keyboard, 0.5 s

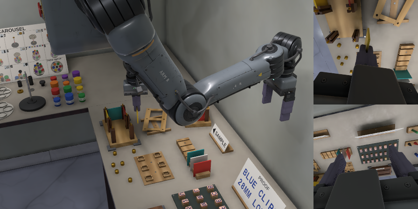R 352 667 1005, 0 100 0, 29 0 -96, 94. L -106 869 1338, 0 100 0, 100 0 5, 3. Base. Camera 1035, -1 54 84, 100 3 0

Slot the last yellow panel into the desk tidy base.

L> a37 f6 w23 q13 x3
